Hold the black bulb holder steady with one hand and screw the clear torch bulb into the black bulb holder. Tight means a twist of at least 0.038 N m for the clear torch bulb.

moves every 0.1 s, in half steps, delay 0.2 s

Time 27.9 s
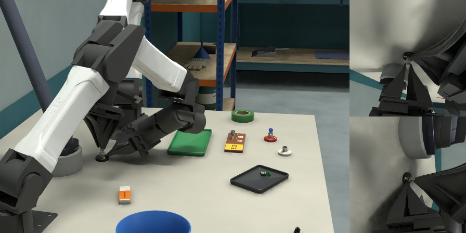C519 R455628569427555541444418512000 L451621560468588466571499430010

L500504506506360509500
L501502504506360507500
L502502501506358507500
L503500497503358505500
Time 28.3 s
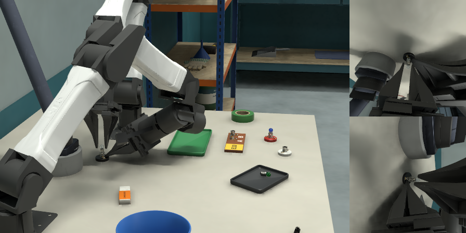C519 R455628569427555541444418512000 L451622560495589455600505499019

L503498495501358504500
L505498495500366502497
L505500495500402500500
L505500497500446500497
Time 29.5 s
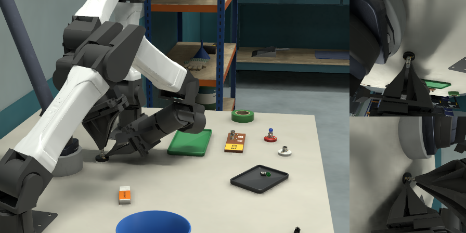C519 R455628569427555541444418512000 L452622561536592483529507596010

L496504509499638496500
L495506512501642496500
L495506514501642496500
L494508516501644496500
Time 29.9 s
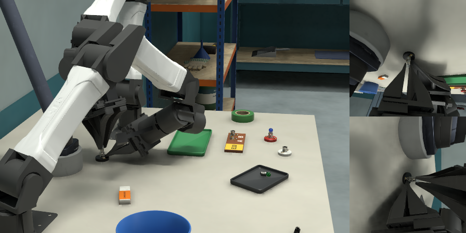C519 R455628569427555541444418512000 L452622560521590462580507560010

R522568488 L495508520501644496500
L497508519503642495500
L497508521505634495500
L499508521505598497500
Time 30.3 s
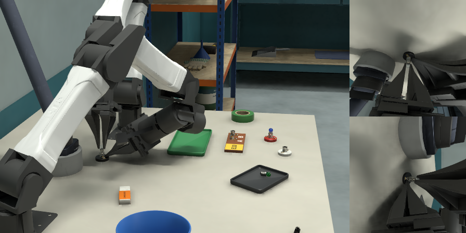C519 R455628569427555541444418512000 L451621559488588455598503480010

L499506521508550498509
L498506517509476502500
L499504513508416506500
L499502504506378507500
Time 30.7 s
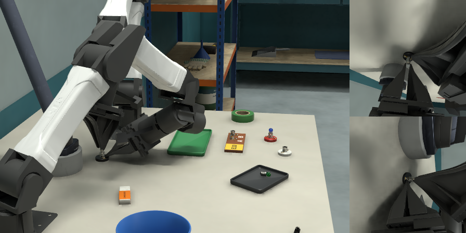C519 R455628569427555541444418512000 L451622560466588467568499427016

L498500499504364507500
L499498494502360508500
L500498492500360506500
L502500493501358506500
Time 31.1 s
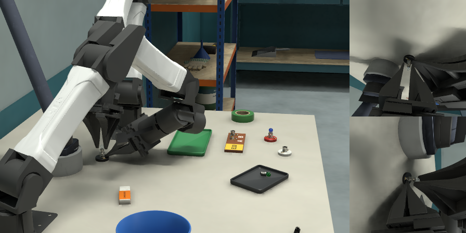C519 R455628569427555541444418512000 L451622561487590459598504478019

L502498491501358504500
L502498493501358504500
L505498495500366502497
L505500497500402500500
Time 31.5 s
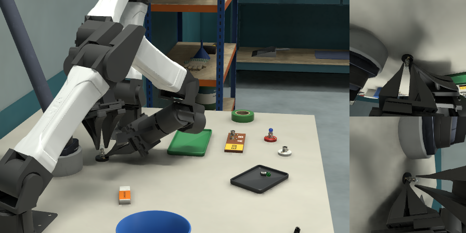C519 R455628569427555541444418512000 L451623561519591464581506559019

L503500497500444498497
hold
L502500500502492500497
hold
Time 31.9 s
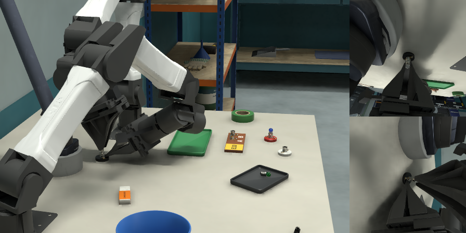C519 R455628569427555541444418512000 L452623561535592482530507595013

L500498500500500500497
hold
hold
L499500502500548498500
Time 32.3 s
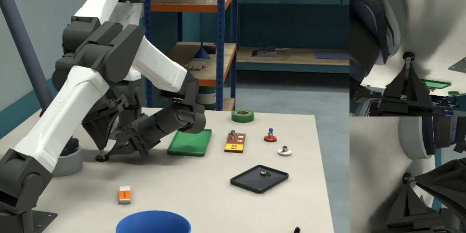C519 R455628569427555541444418512000 L452623561536592483528507596010

L497502505498596499500
L500502506497628497500
L496502507499640496500
L496504509499644494500
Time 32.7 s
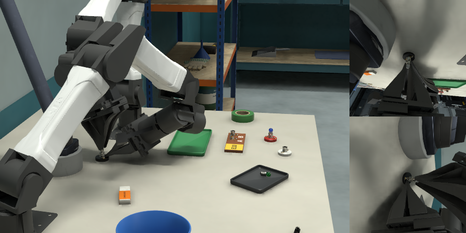C519 R455628569427555541444418512000 L452622560529591471557508582010

L495504512499644494500
L496506516500642494500
L496506516500642494500
L496506517503642495500
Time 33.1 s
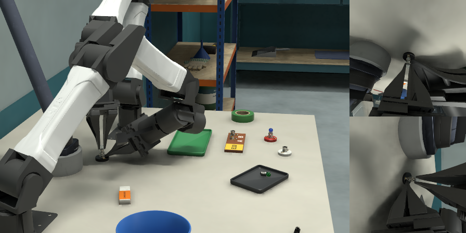C519 R455628569427555541444418512000 L452622560505589454597506522010

L497506519503634495500
L499506519505598497500
L499504519506548499509
L498502515509476502500
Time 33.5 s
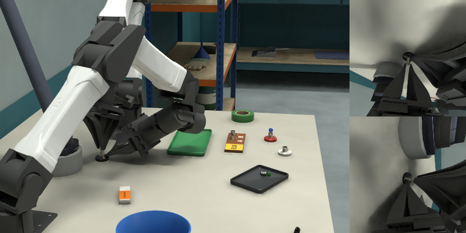C519 R455628569427555541444418512000 L451622559470588464576499435010

L499502511510416506500
L499500504506378509500
L498500500504364509500
L500500498502360508500
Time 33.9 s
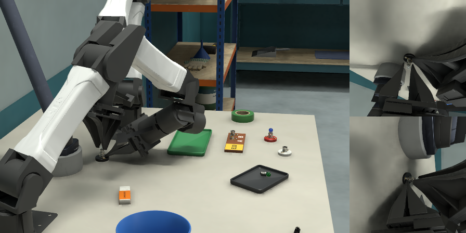C519 R455628569427555541444418512000 L451622561476589462586502449019

L501500496501360506500
L501500496501360506500
L502498493501358506500
L502498493501358504500
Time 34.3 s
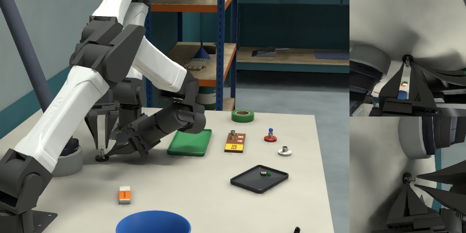C519 R455628569427555541444418512000 L451622561508590458595506530019

L505500495503366503497
L503500497500402502500
L503500497500446500497
L502498500500478498500
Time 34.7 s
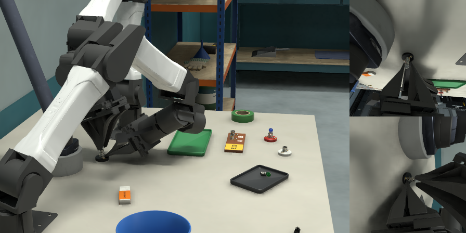C519 R455628569427555541444418512000 L452623561531592475550507586016

L502498500501494498497
hold
L500500500500500498497
hold
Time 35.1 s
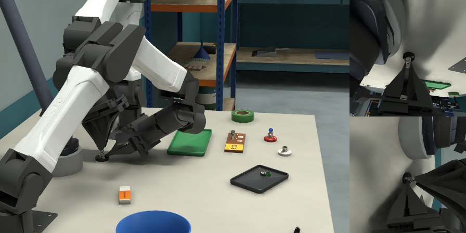C519 R455628569427555541444418512000 L452623561535592483527507596010

hold
L501502504500548498500
L500504506499594496500
L498504507497630497500
L496504509499640494500
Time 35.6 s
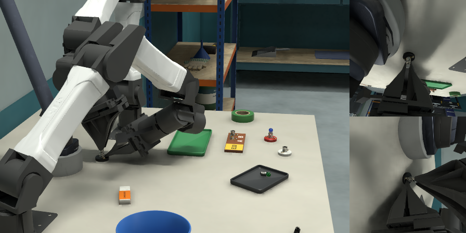C519 R455628569427555541444418512000 L452622561535592480534507594010

L497506511500642494500
L495506514500642494500
L496508516500642494500
L496508517500642494500
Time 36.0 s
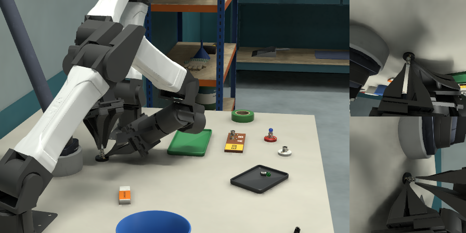C519 R455628569427555541444418512000 L452622560517590459586508551010

L497508519503642495500
L497508519505634495500
L497508519505598497500
L499506519508548498509
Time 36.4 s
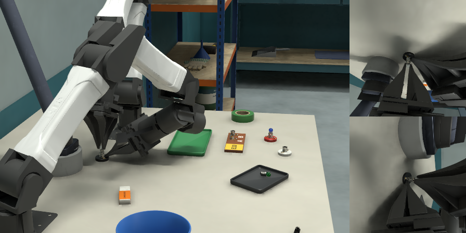C519 R455628569427555541444418512000 L451622560480588457591501460010

L498506515509476502500
L499504511508416506500
L499502502504378509500
L498498499502364510500
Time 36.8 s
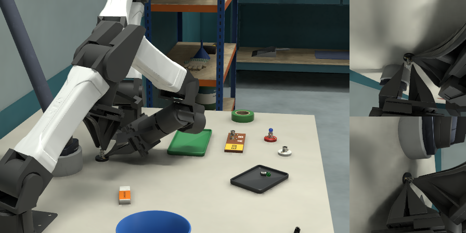C519 R455628569427555541444418512000 L451622561468589467572500430019

L499498494502360508500
L500498494501358506500
L502498493501360506500
L502498491501360506500
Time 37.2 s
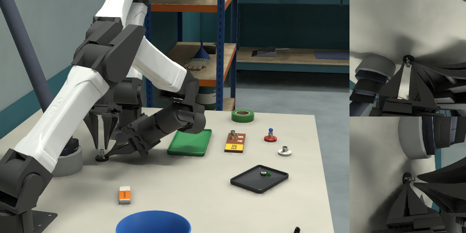C519 R455628569427555541444418512000 L451623561495590456600505499019

L502498493501360504500
L505500495500366502497
L505500497500402500500
L503500497500444500497
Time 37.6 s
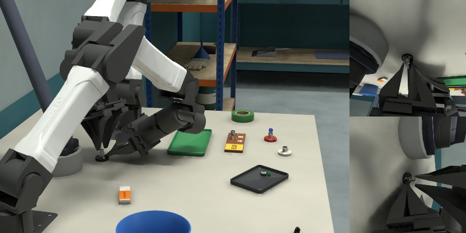C519 R455628569427555541444418512000 L451623561525592469566507575019

L501498498
L502498500500494498497
hold
L500500500501500498497
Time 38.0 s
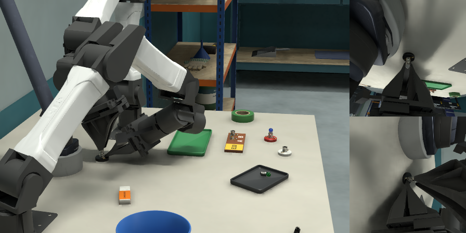C519 R455628569427555541444418512000 L452623561535592483528507596013

hold
hold
L500502502500548498500
L499502504499596496500
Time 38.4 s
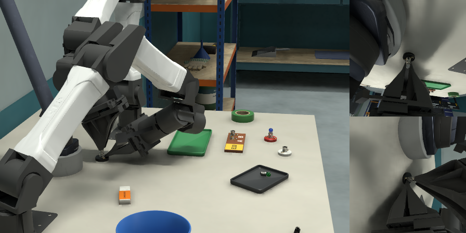C519 R455628569427555541444418512000 L452623561535592483527507596010

L498504507497630495500
L496504509499640494500
L497506511499642494500
L495506514501644496500
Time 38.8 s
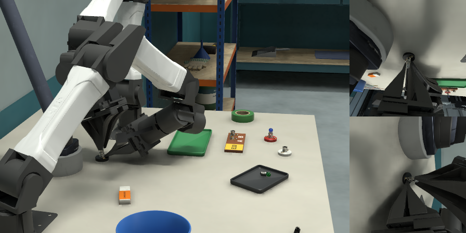C519 R455628569427555541444418512000 L452622560529591471557508582010

L496508516501644496500
L496508517500644494500
L496508517502642493500
L497506519503636495500
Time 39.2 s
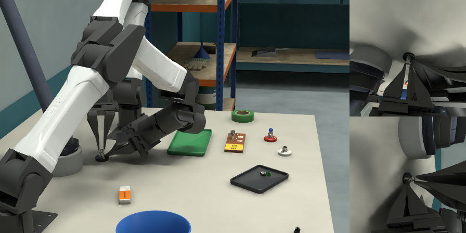C519 R455628569427555541444418512000 L452622560496589454600505501010

L499506519505598497500
L499506519506550500509
L498504515509476502500
L497502511510416506500
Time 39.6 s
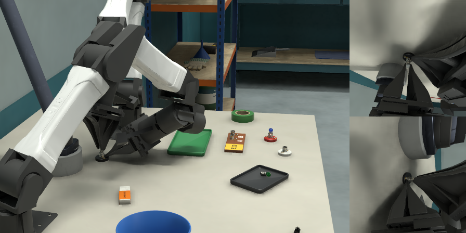C519 R455628569427555541444418512000 L451622560468588465572499431010

L500502506506378507500
L500500500504364507500
L499500496502360508500
L500500494502360508500
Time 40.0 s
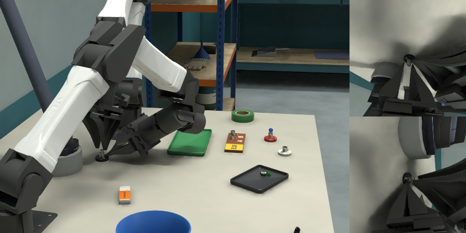C519 R455628569427555541444418512000 L451622561479589460591503458019

L501500496501360506500
L502498493501358506500
L502498493501358504500
L505498495500366502497
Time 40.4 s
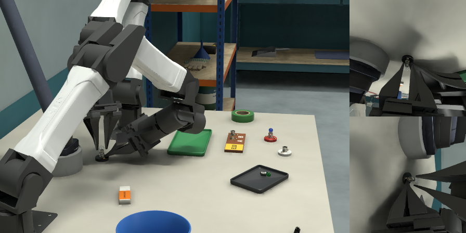C519 R455628569427555541444418512000 L451623561512591460591506540019

L503500497500402500500
L503500497500446500497
L501500498500478500500
L502500500501494498497
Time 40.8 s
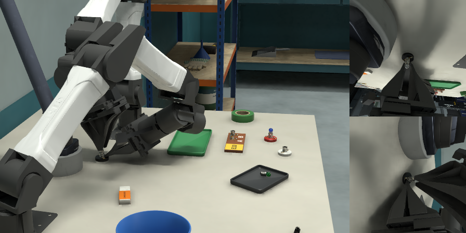C519 R455628569427555541444418512000 L452623561534592480537507593016

hold
L502498500500500498497
hold
hold
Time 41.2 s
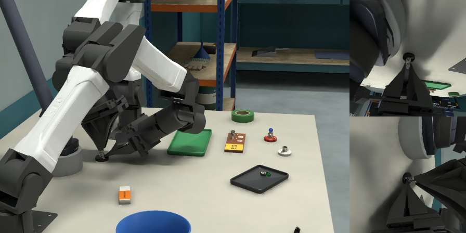C519 R455628569427555541444418512000 L452623561535592483528507596011

R527580485493490473500 L503500503500546498500
R532592481492488467500 L501502504499594496500
R534604479489486464500 L500502506497630495500
R541612475488486460500 L498504509499642494500
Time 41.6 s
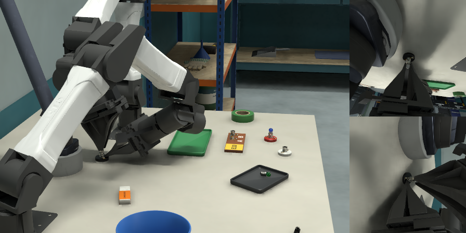C519 R455628569427555541444418512000 L452623560533592478540508591010

R541614475 L499504511499642494500
R541614475 L497506513500642492500
L498506515500642492500
L498506517500642494500
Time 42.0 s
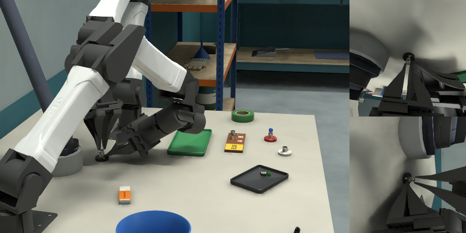C519 R455629568427555540444418512000 L452622560509589455594507532010

L498506517502642493500
R539612475 L498506517502634493500
R536602478491488463500 L498506517505600495500
R532592481492490467500 L501506518508558498509
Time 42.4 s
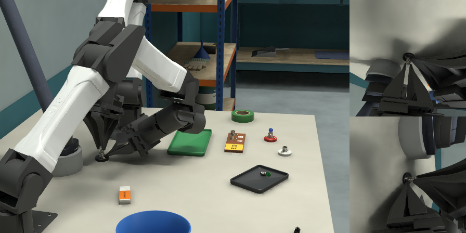C519 R454629569427555540444418512000 L451622560476588459587501451010

R526580487493490473500
R522570490494492477500
R522568490
hold
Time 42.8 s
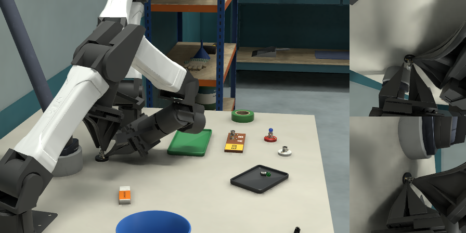C519 R454628569427555541444418512000 L451623561465589470565500424019

hold
hold
R522568488
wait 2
L498498499503454503500
L496496493503406505500
L498496490502370508500
L497498495502362508500
L499500496502358508500
